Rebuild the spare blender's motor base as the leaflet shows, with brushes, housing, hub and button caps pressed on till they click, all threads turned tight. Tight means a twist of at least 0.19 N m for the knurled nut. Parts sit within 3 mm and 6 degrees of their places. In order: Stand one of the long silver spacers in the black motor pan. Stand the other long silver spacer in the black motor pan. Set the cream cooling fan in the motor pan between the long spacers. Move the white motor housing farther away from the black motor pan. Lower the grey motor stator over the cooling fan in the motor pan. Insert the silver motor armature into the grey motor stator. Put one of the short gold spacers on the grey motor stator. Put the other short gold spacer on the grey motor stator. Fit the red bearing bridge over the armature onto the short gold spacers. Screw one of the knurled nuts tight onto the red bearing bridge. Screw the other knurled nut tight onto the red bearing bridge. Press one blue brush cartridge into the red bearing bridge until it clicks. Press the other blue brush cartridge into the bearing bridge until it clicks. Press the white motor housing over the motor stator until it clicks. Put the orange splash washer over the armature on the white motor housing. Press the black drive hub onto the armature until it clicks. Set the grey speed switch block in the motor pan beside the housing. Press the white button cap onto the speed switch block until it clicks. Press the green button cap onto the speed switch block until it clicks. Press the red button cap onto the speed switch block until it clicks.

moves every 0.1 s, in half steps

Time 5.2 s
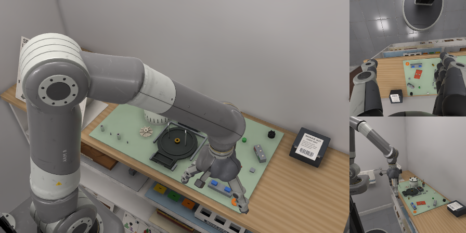C547 R525721388500600500424500565152t500408676i530590678m500590678r470590678e450593364

hold
B500500502
B500500509
B500500518
B500500527
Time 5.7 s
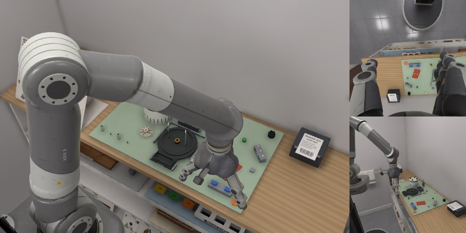C547 R524721392500600500421500562152t500408676i530590678m500590678r470590678e449593365

R498500501 B500500535
B500500544
B500500551
R499500503 B500500558
B500500563
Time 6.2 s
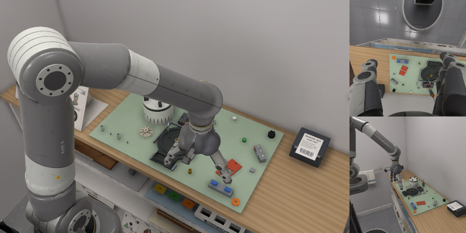C547 R514722408500600500412500548152t500408676i530590678m500590678r470590678e445593369

B500500568
B500500573
B500500577
B500500579
B500500580
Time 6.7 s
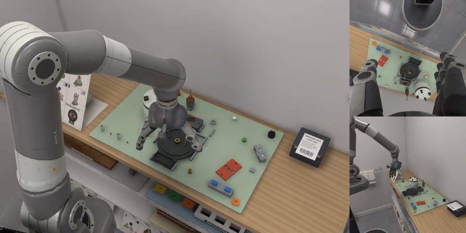C547 R492722431500600500402500522152t500408676i530590678m500590678r470590678e436593374

B500500581
B500500581
B500500579
B500500577
B500500573
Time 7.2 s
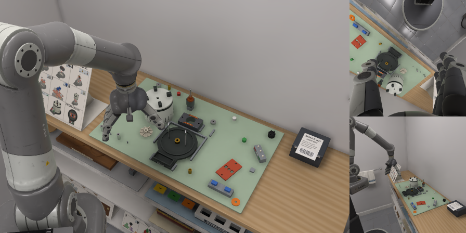C547 R462722447500600500400500492152t500408676i530590678m500590678r470590678e426593377

B500500569
B500500563
B500500557
B500500550
B500500543
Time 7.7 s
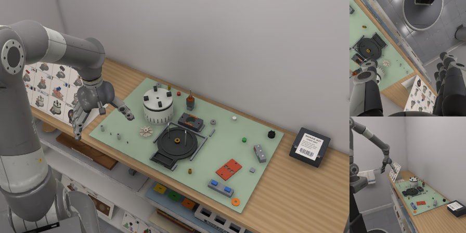C547 R434722454500600500406500467152t500408676i530590678m500590678r470590678e417593376

B500500535
R503500499 B500500527
B500500518
B500500509
B501500499
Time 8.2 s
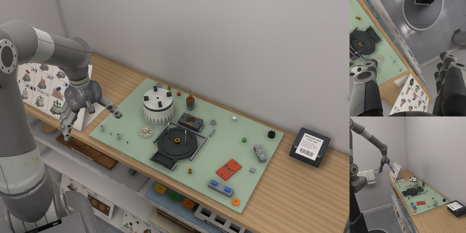C547 R426722454500600500408500460152t500408676i530590678m500590678r470590678e414593376

B504500489
B507500478
R502500501 B510500467
B514499457
R502500501 B517499448
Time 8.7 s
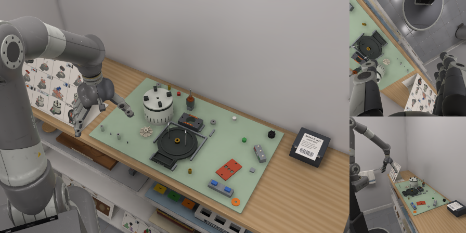C547 R437721458500600500404500471152t500408676i530590678m500590678r470590678e416593380

B519499442
B521499435
R503500499 B524498429
B525498425
B526498424
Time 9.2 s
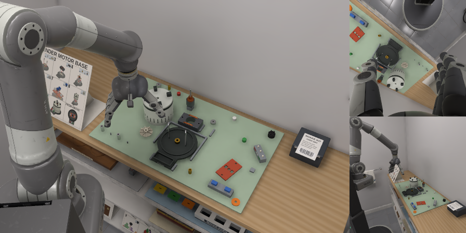C547 R464722462500600500400500497152t500408676i530590678m500590678r470590678e423593393

B526498423
B525498423
B525498424
B524498429
B522498434
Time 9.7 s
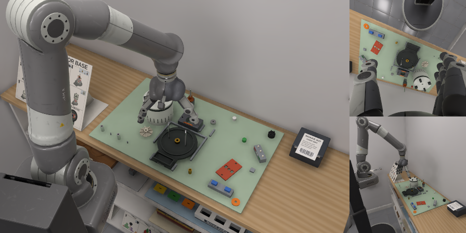C547 R493722459500600500403500526152t500408676i530590678m500590678r470590678e434593404

B520499440
B517499448
B515499455
R498500501 B512499464
B508499475
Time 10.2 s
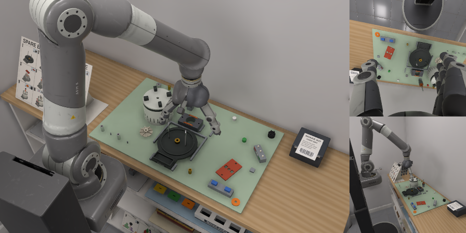C547 R510722453500600500409500542152t500408676i530590678m500590678r470590678e443593409

R498498501 B504499486
hold
R498500501
hold
R500500500
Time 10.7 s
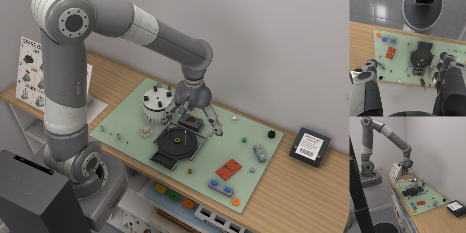C547 R511722452500600500410500543152t500408676i530590678m500590678r470590678e444593410

hold
hold
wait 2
Ri500501499r500501499 B500500500
Ri500509496r500509496
Ri500517491r500517491
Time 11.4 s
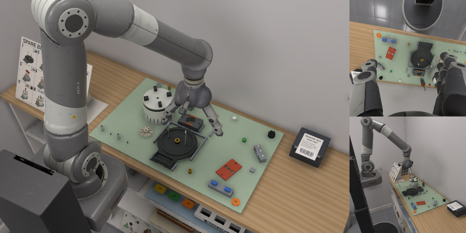C547 R511721452500600500410500544152t500408676i530591678m500590678r470591678e444593410

Ri500527485r500527485
Ri500521487r500521487
Ri500516489r500516489
Ri500509492r500509492
hold
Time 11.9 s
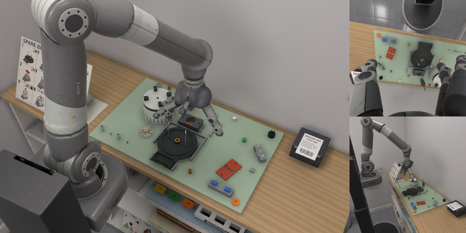C547 R511721452500600500410500544152t500407676i530622660m500590678r470622660e444593410

hold
R489504506500498500500t500507500m500494500
R477510513500494500500t500512500m500488500
R457524527500490500500t500511500m500489500
R441538537501486502500t500509499m500490499
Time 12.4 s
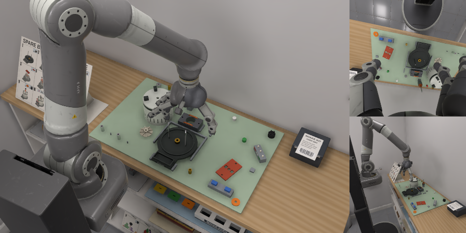C547 R506724455500600500408500540138t500418676i530624657m500579679r470624657e443593410

R427550544501482502500t500508499m500490499
R417556547501482502500t500507500m500489500
R414558549503482501500t500507500m500488500
R414558549503482501500t500507500m500488500
R416560550501482502500t500507500m500488500
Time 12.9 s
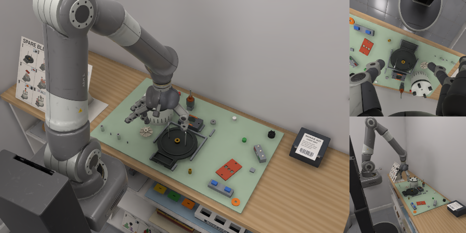C547 R483739468499600500403499524111t500428676i530624657m500562678r470624657e443595419

R416562550501484504500t500508500m500488500
R416562550503484503500t500508499m500488500
R416562550503482501500t500509500m500488500
R415562548501482502500t500509500m500488500
R418564549501482504500t500510500m500488500e488534572
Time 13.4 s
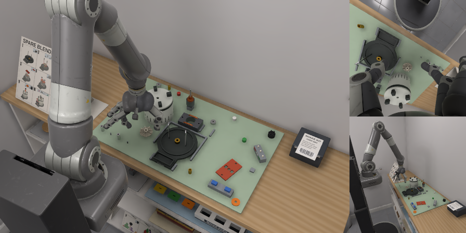C547 R460757481498600499400498508082t500439676i530624657m500544678r470624657e442602437

R420566549503482503500t500510500m500488500
R422564548503482503500t500510500m500488500
R429560543503482503500t500511500m500488500
R439554537503484501500t500511500m500490500
R453544530501486502500t500512500m500495500
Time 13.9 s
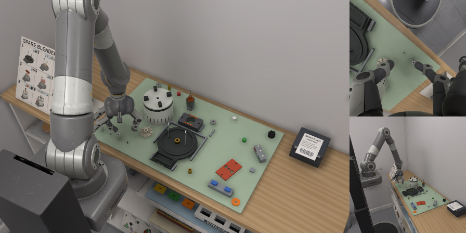C547 R442773492496600499400496493053t500452676i530624657m500528678r470624657e437614456

R467534521501490502500t500512500m500497500
R481526511503492501500t500512500
R491518505503494501500t500513500
R497510503501496502500t500503499m500495499
Rt500509497i500497503m500483494r500497503
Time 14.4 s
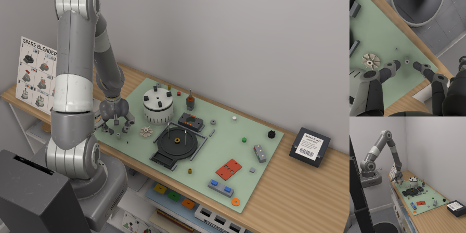C547 R435781497495600499401495484031t500470676i530624657m500523678r470624657e436619462

Rt500502500i500501500m500499500r500501500
Rt500509498i500497503m500492497r500497503
Rt500500501i500501499m500509503r500501499
Rt500501501
hold
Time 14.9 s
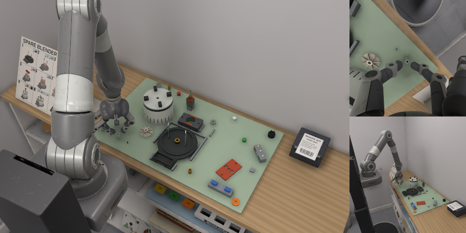C547 R435781497495600499401495484023t500474675i530624658m500520677r470624658e436619462

hold
R498502501
R496506501
R498518501
R500528500
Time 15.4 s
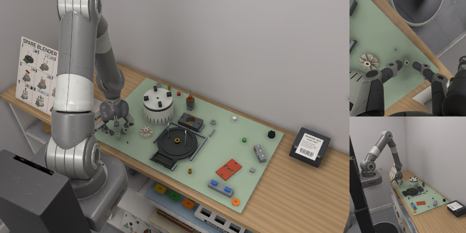C547 R435783497495600499401495484026t500474676i530624657m500523678r470624657e436621464

R500530500
R500526500
R500514500
hold
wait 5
Rt500505500m500495500
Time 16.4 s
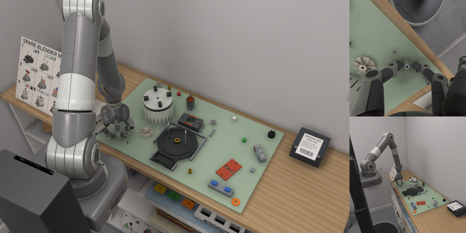C547 R434788497495600499401495484025t500474676i530624657m500523678r470624657e437625468

hold
Rt500505500m500495500
Rt500505500m500495500
Rt500505500m500495500
Rt500501500m500495500
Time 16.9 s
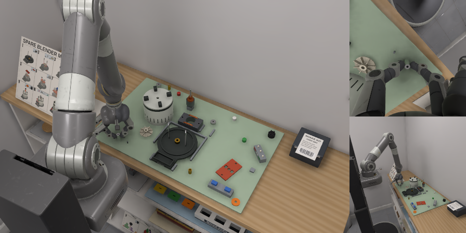C547 R435788497495600499401495484012t500480676i530624657m500515678r470624657e437625467

Rm500495500
Rt500504498i500499501m500495498r500499501
Rt500511496i500494505m500488494r500494505
Rt500516494i500493506m500481491r500493506
Ri500492506m500480490r500492506
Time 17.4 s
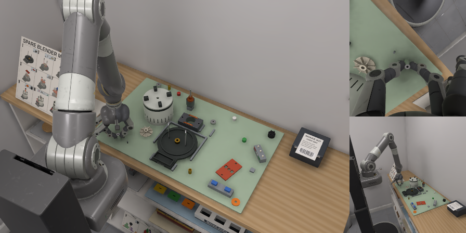C547 R435788497495600499401495484008t500482676i530620661m500513678r470620661e437625467

Rt500515494i500492506r500492506
Ri500492506r500492506
Ri500492505m500480491r500492505
Ri500492505r500492505
R500492500i500492505r500492505
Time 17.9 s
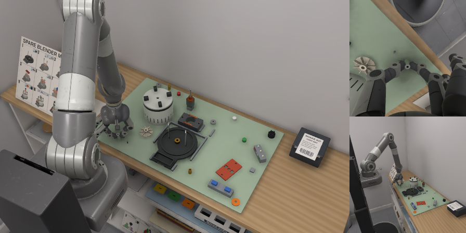C547 R435788497495600499401495484008t500482676i530607670m500513677r470607670e437625468

R500478500i500492505r500492505
R509462497i500492505r500492505
R527446492i500493504r500493504e504460460
R553436489500498500500
R581434483500496500500
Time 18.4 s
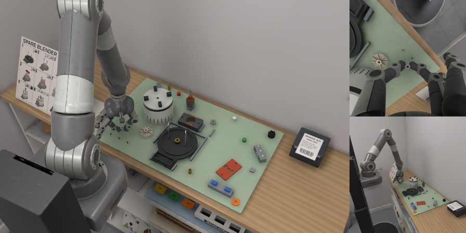C547 R443774495495600500402495483007t500482676i530597676m500513678r470597676e439616458

R605440478498496501500
R614446475498496501500
R617452476
R616458474498498501500e544484458
R618464474498496501500e541492466
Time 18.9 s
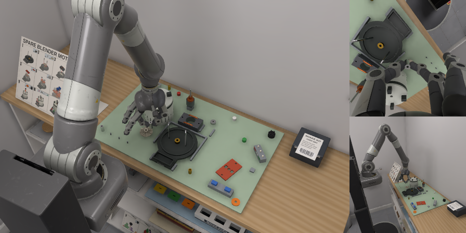C547 R474760488494600499402494479007t500482676i530597676m500513678r470597676e453608444

R621468477500496500500e542496470
R613474478500498500500e540502477
R601480478500498500500
R580490481500496500500
R561502486
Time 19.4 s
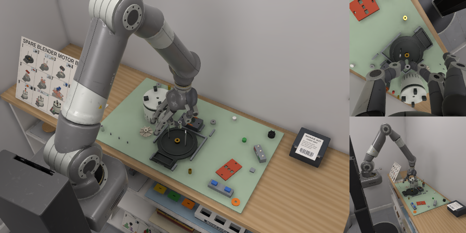C547 R501755482493600499403493476007t500482676i530597676m500513678r470597676e465608437

R540510492497498499500e528512500
R518514498e522510501
R504512500e513506500
Re504502499
R500500500
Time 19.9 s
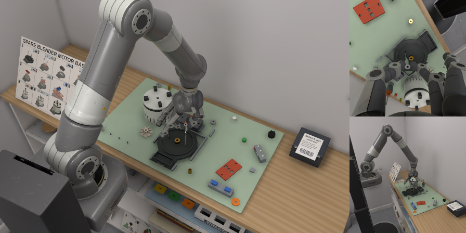C547 R505758482494600498403493475007t500482676i530597676m500513678r470597676e470611437

hold
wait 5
R501500502
R501502502
R501504502
R500506500
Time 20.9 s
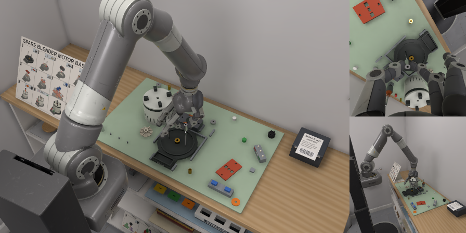C547 R505758482494600498403493475007t500482676i530597676m500513678r470597676e470611437

R500506500
R500506500
R500506500
R500506500
R500504500
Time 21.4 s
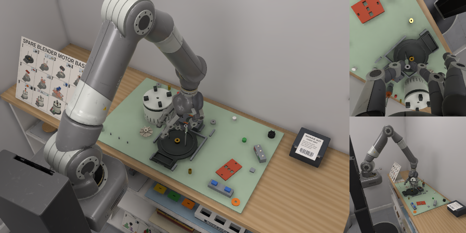C547 R505760482494600498403493475007t500482676i530597676m500513678r470597676e471612438

R500504500
hold
hold
hold
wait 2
R500512500
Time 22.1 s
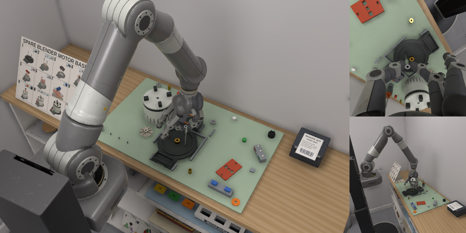C547 R505761482494600498403493475007t500482676i530597676m500513678r470597676e471612438

R500526500
R500540500
R500548500
R499550498e533528514
R500550500
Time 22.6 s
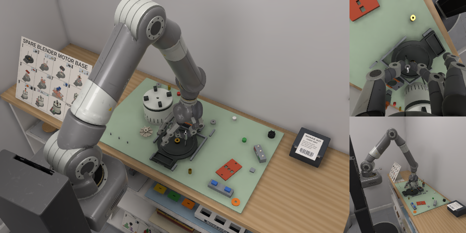C547 R505773482493600498403493475007t500483676i530597676m500513678r470597676e477619443

R500550500
R498550501
R500538500
R501526497
R499512498
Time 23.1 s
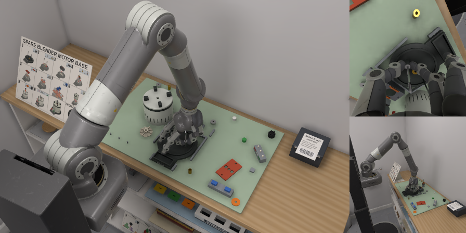C547 R505783482493600498403493475007t500483675i530597676m500513678r470597676e483626447

hold
R500500500
hold
hold
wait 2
Rt500507498m500489496
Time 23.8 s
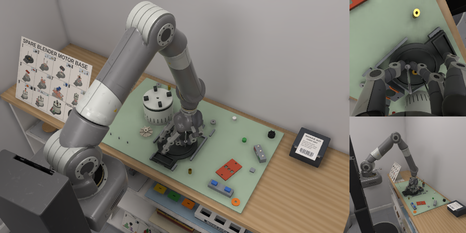C547 R505783482494600498403493475007t500483675i530597676m500513678r470597676e483626447

R500498500t500501500m500499500
R500496500t500498500m500501500
R500494500t500497500m500502500
R498482501t500496499m500503499
R496466501t500493499i500508496m500508499r500508496
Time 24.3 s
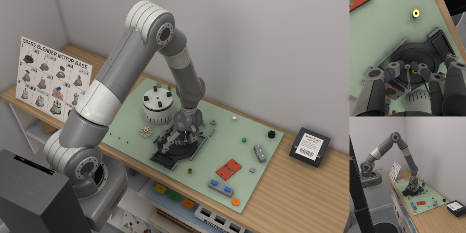C547 R505781482494600498403493475014t500479676i530597676m500516678r470597676e482625447

R490438508500498500500t500495500i500516491m500507500r500516491
R480412516i500520487r500520487
R464400528500498500500i500517488r500517488
R444402540500496500500i500512490r500512490
R425416551500494500500i500508493m500501500r500508493e428456488
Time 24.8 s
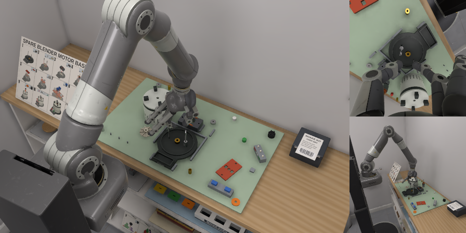C547 R497759488494600499404494473025t500475676i530621661m500523678r470621661e469611439

R410432557498494501500
R399450556498494501500i500503497r500503497
R392466555500494500500
R386482548500496500500
R381496542500494500500i500503497r500503497
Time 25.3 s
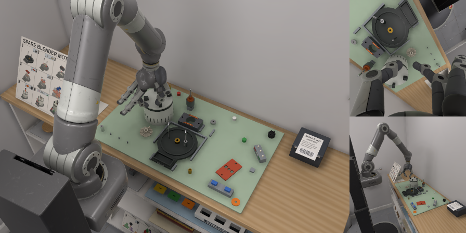C547 R470746503495600498405495468026t500475676i530619662m500523678r470618662e453605439

R378510534500494500500i500503497r500503497
R380520527501494502500i500503497r500503497
R381532518501494502500i500503497r500504497
R385546511500494500500i500504496
R391560504500494500500e453526547
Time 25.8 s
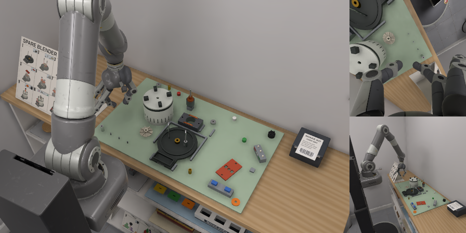C547 R437753509495600498407495463026t500475676i530615665m500523678r470618663e442608448

R398570501i500506495r500505496
R418578498503496501500r500505496
R439582497503496501500r500504496
R464572496i500505496
R482556498501498502500i500505496r500503497
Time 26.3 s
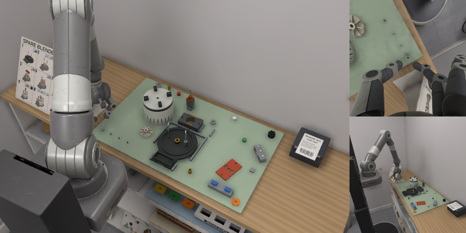C547 R416774509496600497408495460026t500475676i530618663m500523678r470622660e431619463

R493538498i500505496r500503497
R499524498i500504496
R502512499502498499500i500503497r500505496
hold
Rr500503497
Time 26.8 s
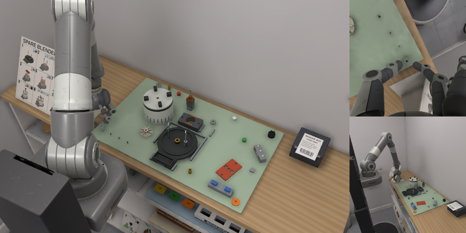C547 R415780509496600498409495459026t500475676i530624657m500523678r470624657e431623467

hold
hold
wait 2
R499502498
R499508498
R500518500498502501500
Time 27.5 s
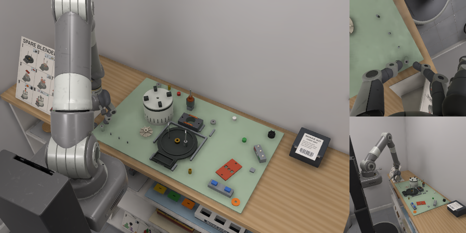C547 R415782508495600498409495459026t500475676i530624657m500523678r470625657e431624467

R500528500
R500530500
R500526500
R500514500
hold
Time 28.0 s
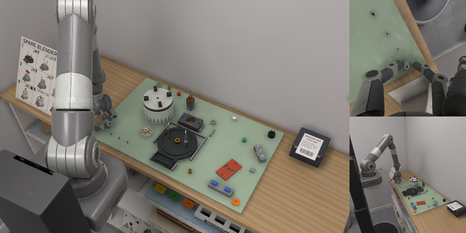C547 R415788509495600497409494460026t500475676i530624657m500523678r470625657e431629471

hold
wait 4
R500500500t500505500m500495500
hold
Rt500505500
Rt500505500m500495500
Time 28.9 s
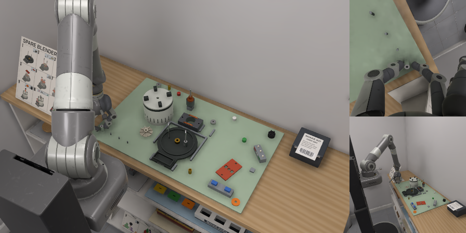C547 R415788508495600497409494460017t500479676i530624657m500519678r470625657e431629471

Rt500505500m500495500
Rt500505500m500495500
Rt500499500m500495500
Rt500503499m500496499
Rt500508497i500495505m500488495r500495505
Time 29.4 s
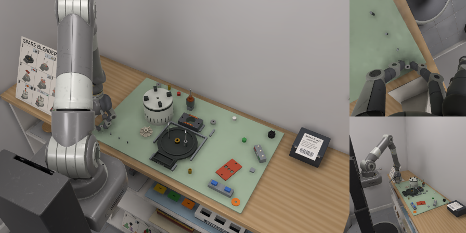C547 R416788509495600497409495460011t500481676i530624657m500515679r470625657e431629471

Rt500515494i500493506m500482491r500493506
Rt500515493i500493506m500480490r500493506
Rt500515494i500492506m500480491r500492506
Ri500492506r500492506
Ri500492506r500492506
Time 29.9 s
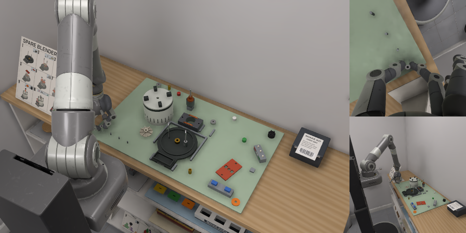C547 R416788508495600497409495460007t500483675i530614666m500513677r470614665e431629471

Ri500492505r500492505
R500492500i500492505r500492505
R500478500i500493504r500493504
R509460497501502502500i500493504r500493504
R530444493501506502500
